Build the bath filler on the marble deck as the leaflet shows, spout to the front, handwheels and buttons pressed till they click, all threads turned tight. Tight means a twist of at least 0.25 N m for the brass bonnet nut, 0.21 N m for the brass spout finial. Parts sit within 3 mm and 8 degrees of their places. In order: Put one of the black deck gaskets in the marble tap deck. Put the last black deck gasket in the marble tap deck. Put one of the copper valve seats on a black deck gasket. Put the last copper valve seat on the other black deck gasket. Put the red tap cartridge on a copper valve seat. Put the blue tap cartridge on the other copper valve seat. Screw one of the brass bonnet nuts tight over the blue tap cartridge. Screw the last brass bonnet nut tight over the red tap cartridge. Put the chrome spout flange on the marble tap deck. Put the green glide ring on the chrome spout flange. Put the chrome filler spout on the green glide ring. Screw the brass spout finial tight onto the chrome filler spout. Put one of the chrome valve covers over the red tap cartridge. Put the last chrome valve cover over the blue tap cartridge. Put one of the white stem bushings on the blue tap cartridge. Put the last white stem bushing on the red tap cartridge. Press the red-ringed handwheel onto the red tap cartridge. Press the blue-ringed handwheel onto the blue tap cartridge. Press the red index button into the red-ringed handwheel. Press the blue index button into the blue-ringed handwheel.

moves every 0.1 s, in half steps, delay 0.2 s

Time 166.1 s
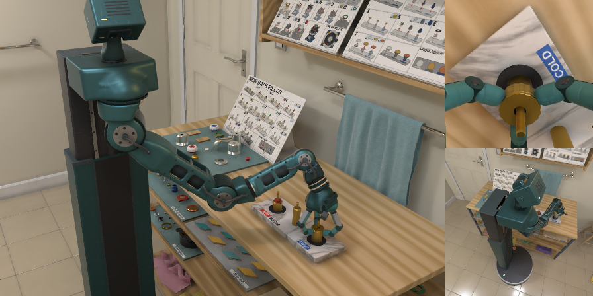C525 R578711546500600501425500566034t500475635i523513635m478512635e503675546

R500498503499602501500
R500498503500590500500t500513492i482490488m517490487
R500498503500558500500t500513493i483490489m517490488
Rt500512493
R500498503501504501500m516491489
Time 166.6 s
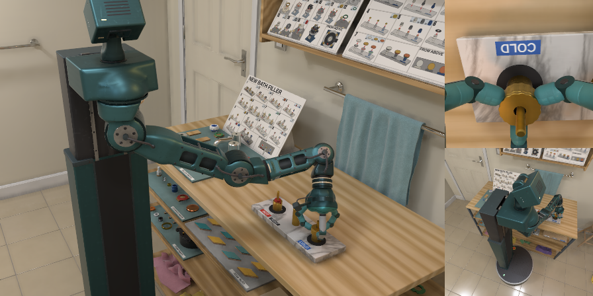C525 R578711545500600500510500599034t500475635i523513635m478512635e515656550

Ri484491490
hold
Rt500509495i487493493m513493492
Rt500504498i495497497m505497497
R500500503500494500500t500499500i500500501m500500501
R500500503501466499500t500499500i501501500m499501500
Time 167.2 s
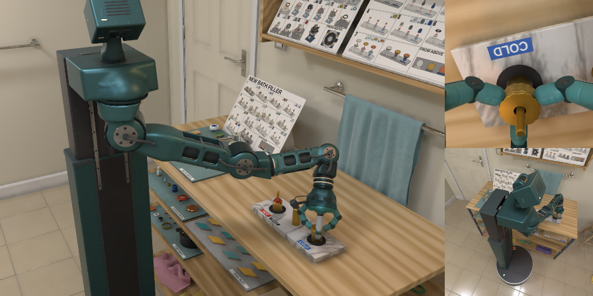C525 R578711545500600500521500598034t500475635i523513635m478512635e517651550

R500500503500434500500t500498500i501501500m498501500
R499500501500410500500
R499500501500396500500
R499502499500388500500
R499500499500384500500
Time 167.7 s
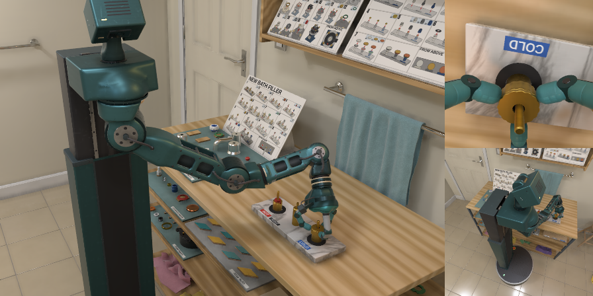C525 R578710546500600500472500596039t500472636i525514636m477514636e511664550

R499500499500384500500t500501499
R500500497500384500500
R500500497500400500500t500501501i501500501m503498501
R500500497501444499500t500505499i493496497m507496497
R499502499501500499500t500512495i484491491m515491491
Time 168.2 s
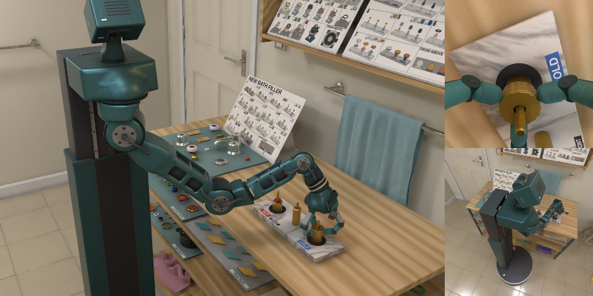C525 R578711546499600500403500526039t500472635i525514636m476514636e501678543

R499502499500558500500t500518490i477487483m522487483
R500500500500598500500t500514492i482489487m518489486
R500500500500616500500t500512494i484491490m515491489
R499500501500618500500t500513493i483490489m517490488
R499500501499618501500t500514492i481489488m518489487
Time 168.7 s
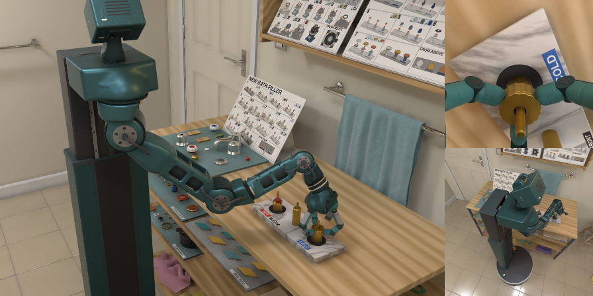C525 R578711546500600500416500555034t500475635i523513635m479512635e502678544

R499500501500612503500
R499498501499602501500t500513492i482490488m518490487
R500500503500592500500t500512493i483491489m516491489
R499500501500566500500t500506497i491495496m508495496
Rt500499500i499500500m501500500
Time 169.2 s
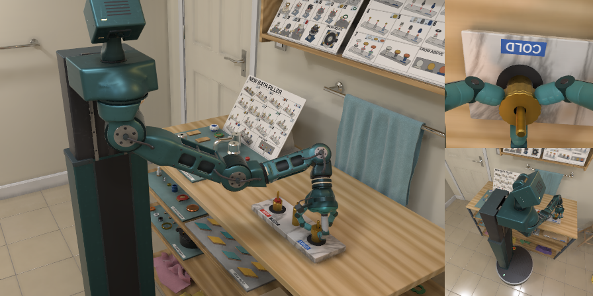C525 R578711545500600500499500600034t500475635i523513635m479512635e512662550

R500500503501484501500i501500500m499500500
R500500503501444501500t500498500i501501500m499501500
R499500501500418500500i501501500m499501500
R500500500500400500500
R500500500500390500500
